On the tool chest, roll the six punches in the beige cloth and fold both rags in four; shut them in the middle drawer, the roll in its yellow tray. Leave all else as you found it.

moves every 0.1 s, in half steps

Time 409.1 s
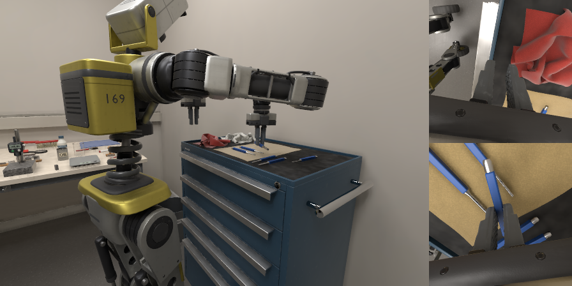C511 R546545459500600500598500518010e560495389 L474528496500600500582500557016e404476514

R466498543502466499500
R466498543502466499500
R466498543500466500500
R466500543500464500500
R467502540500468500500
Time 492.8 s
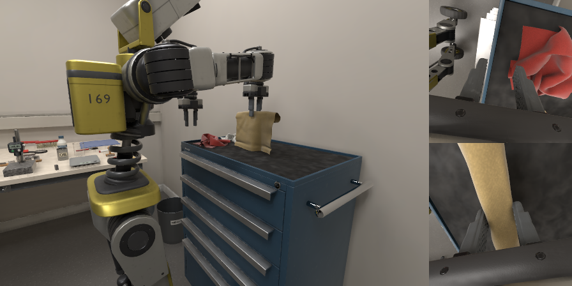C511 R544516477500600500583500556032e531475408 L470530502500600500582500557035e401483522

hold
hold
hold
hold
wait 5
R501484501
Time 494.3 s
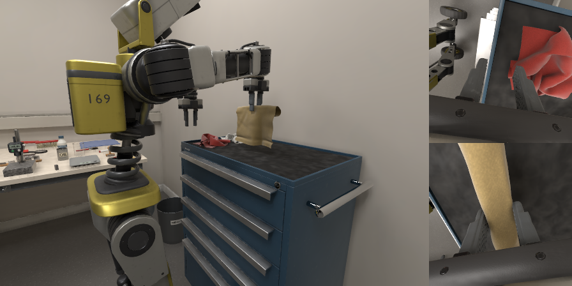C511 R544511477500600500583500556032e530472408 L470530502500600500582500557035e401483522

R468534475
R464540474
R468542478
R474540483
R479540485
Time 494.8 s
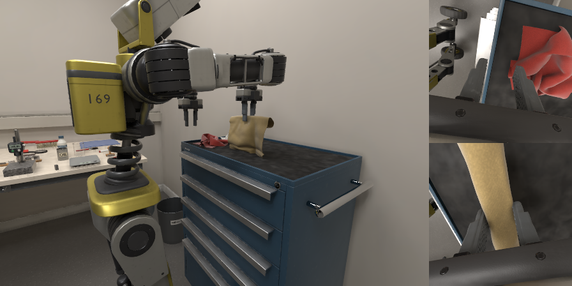C511 R536522471500600500583500556032e538479400 L470530502500600500582500557035e401483522

R479542485
R480544486
R480550486
R480554486
R481552488
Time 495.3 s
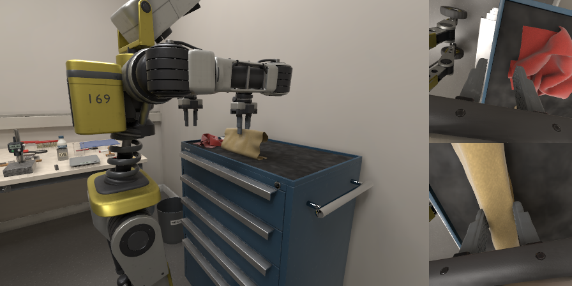C511 R530536467500600500583500556032e541486397 L470530502500600500582500557035e401483522

R483546489
R483540489
R483540489
R483538489
R484532488
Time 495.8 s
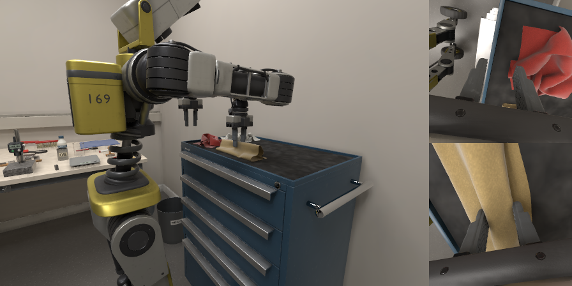C511 R526548464500600500583500556032e542493394 L470530502500600500582500557035e401483522

R484526488
R483518489
R486510492
hold
R496508496
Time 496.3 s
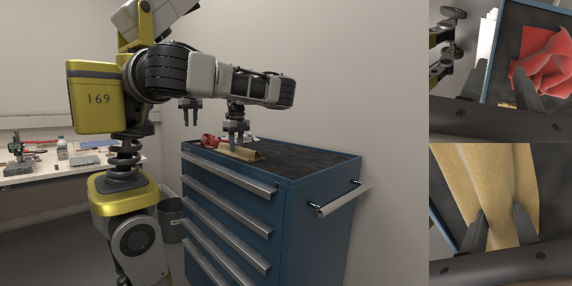C511 R523552462501600501583499556032e543495393 L470530502500600500582500557035e401483522

hold
hold
R503482500
R510454504
R520438514501500499500
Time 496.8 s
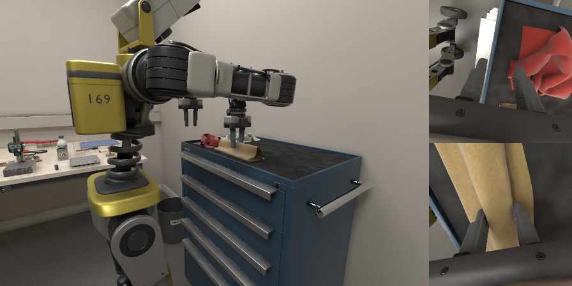C511 R524546463500600500583500556032e543493393 L470531502500600500582500557035e401483522

R526438517504500496500
R527440518506500494500
R527440518506500494500
R529440516504500493500
R529442516504500493500
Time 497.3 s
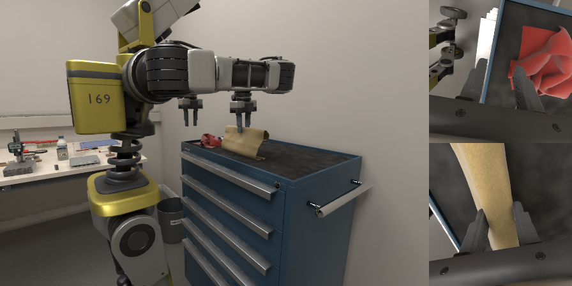C511 R532531468506600504583493556032e542484395 L470530502500600500582500557035e401483522

R529442516504500496500
R530444518504500496500
R536446523506500491500
R543452528507500490500
R549454530508500489500
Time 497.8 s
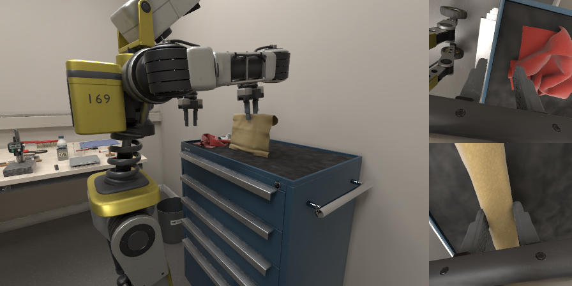C511 R542518474512599508582485556032e539476398 L470530502500600500582500557035e401483522

R550454529508500489500
R549454527508500489500
R547456529508500489500
R546470530507500490500
R544486529506500491500
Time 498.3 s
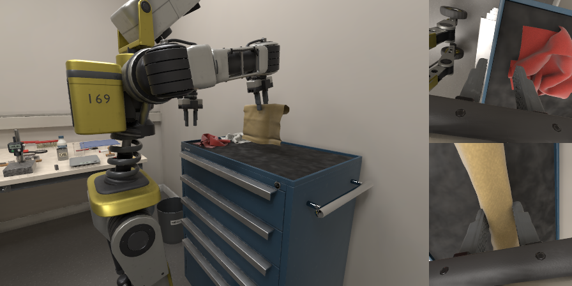C511 R555508482521597514580475554032e534471403 L470530502500600500582500557035e401483522

R543496528506500491500
R542496529507500493500
R542494529506500491500
R540494528506500491500
R524494518
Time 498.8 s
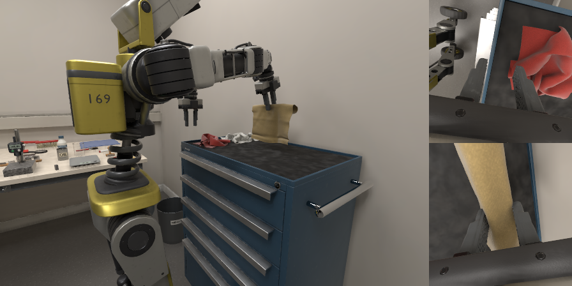C511 R566508489527594519578467553032e525471413 L470530502500600500582500557035e401483522

R509494506503500497500
R500494500
hold
hold
hold
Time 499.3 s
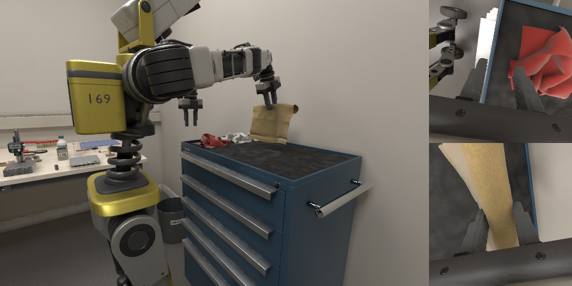C511 R566508490528594519578466553032e524471414 L470530502500600500582500557035e401483522

R497496500
hold
hold
hold
hold
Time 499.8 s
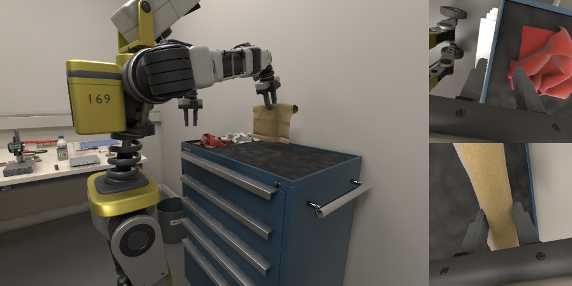C511 R566508490528594519578466553032e524471414 L470530502500600500582500557035e401483522

hold
hold
hold
hold
hold
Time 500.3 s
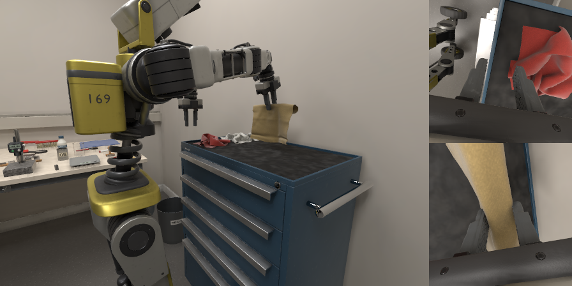C511 R566508490528594519578466553032e524471414 L470530502500600500582500557035e401483522

hold
hold
hold
hold
hold
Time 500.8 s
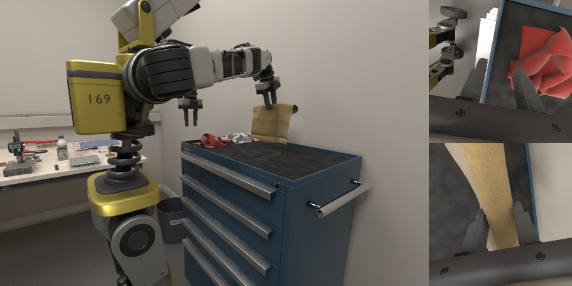C511 R566508490528594519578466553032e524471414 L470530502500600500582500557035e401483522

hold
R483518489499500501500
R466538478497500506500
R463542472496500507500
R466532475496500507500
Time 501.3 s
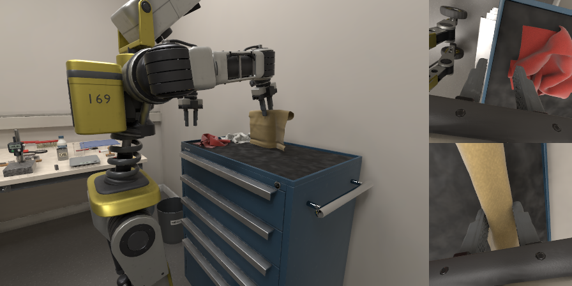C511 R560515485525595517579470554032e532474407 L470530502500600500582500557035e401483522

R467530479496500507500
R469530481496500507500
R470528479496500507500
R468528478496500507500
R466532478496500507500
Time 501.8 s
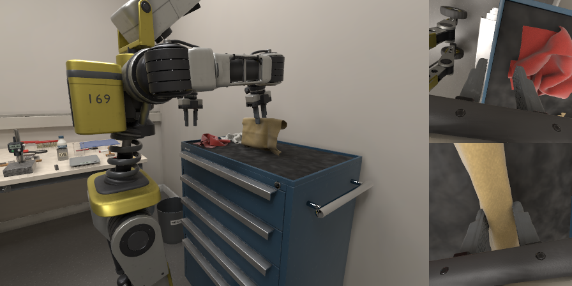C511 R552524480519597513581477555032e537478402 L470530502500600500582500557035e401483522

R466536478494500509500
R467536477494500509500
R467536477494500509500
R464536477494500509500
R466536478496500507500
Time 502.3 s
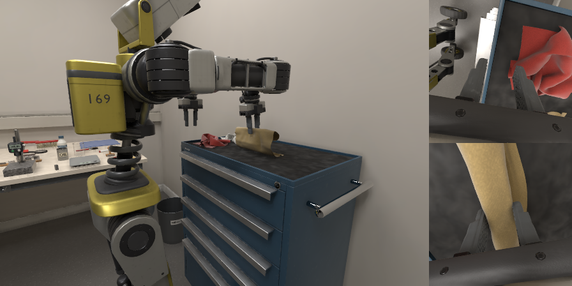C511 R542535474511599508582486556032e540484398 L470530502500600500582500557035e401483522

R466534478496500507500
R467532479494500509500
R470530479494500509500
R470530479496500507500
R468530478494500509500
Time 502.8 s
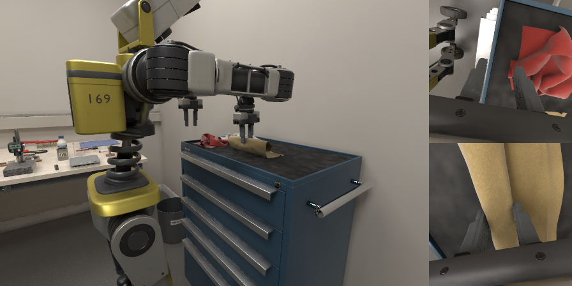C511 R534545468504600503583495556032e542490395 L470530502500600500582500557035e401483522

R470528479494500509500
R474520483
R477512486497500503500
R480508486
R480510486
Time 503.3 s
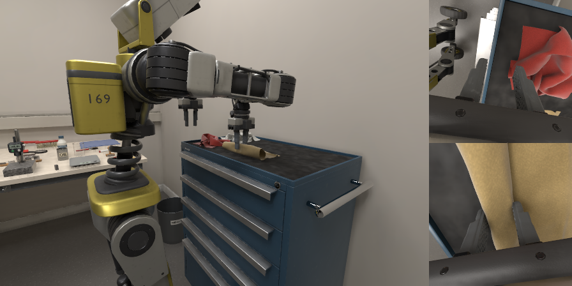C511 R528550464501600500583499556032e543493393 L470530502500600500582500557035e401483522

R480508486
R481504488499498501500
R489502492
hold
hold
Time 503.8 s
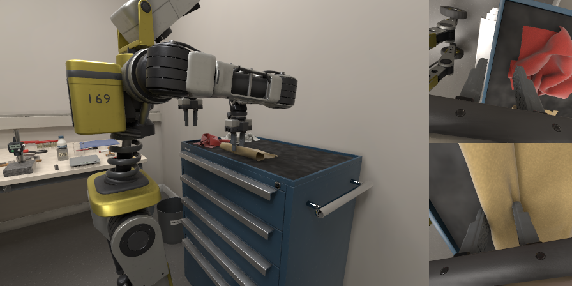C511 R525551462500600500582500557032e543494392 L470530502500600500582500557035e401483522

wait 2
R499502499500500500512
hold
R500502500
hold
R500490500
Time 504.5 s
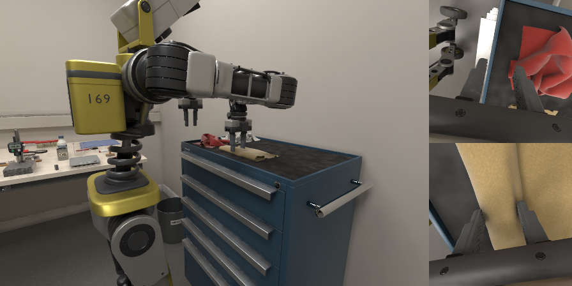C511 R524552462500600500582500557044e543494392 L470530502500600500582500557035e401483522

R500470500
R500454500
R500450500
R500462500
hold
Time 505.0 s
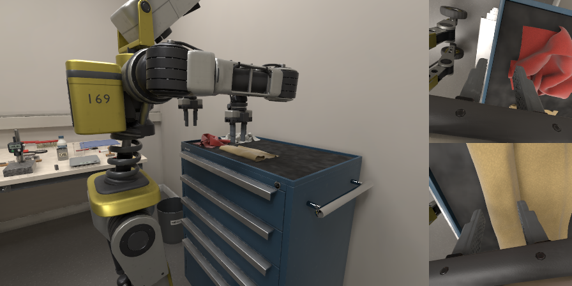C511 R524542462500600500582500557044e543489392 L470530502500600500582500557035e401483522

hold
hold
R500500500
hold
R501500501
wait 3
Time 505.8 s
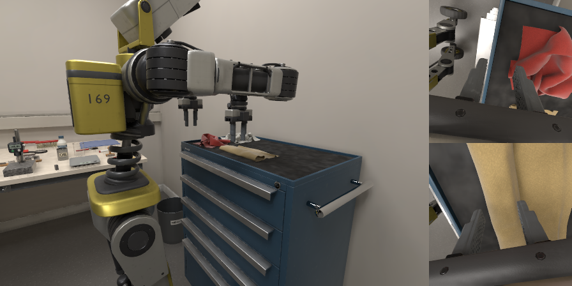C511 R525541462500600500582500557044e543489392 L470530502500600500582500557035e401483522

R525498491503500503482 L540504496497500497491
R551498482507500504500 L579510493494500494500
R562498479509500506500 L596512490493500496500
R559498479507500507500 L596512490493500496500e582496501
R558496481506500506500 L592510491493500493500
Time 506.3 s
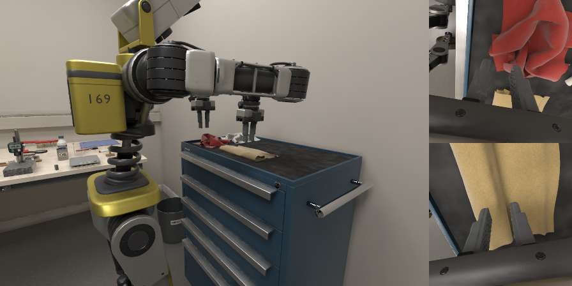C511 R536541458496600505582500557026e547490383 L489533500503600495582501557026e418483524

R556498482507500504500 L592510491493500493500
R551504488507500504500 L586518491494500494500
R542510494 L579522490496500496500
R538510498503500503500 L575526489496500496500
R537510499504500501500 L575526489
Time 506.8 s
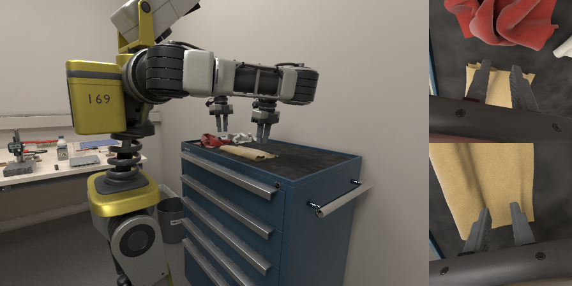C511 R549542455492599510582500557026e549492378 L511538497507599489582500557026e438486520

R538510498504502501500 L575526489497500497500
R538512495504502501500 L576524490496500496500
R537512497503500503500 L576524490
R534510499503500503500 L571522490499500496500
R521506501 L542514494
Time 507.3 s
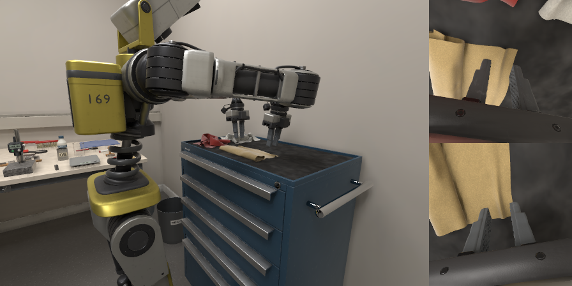C511 R559545454490599514583500556026e549493376 L532544494509599486583500556026e455490512

L513504498
hold
L499500501
hold
hold
R497514494 L497514497
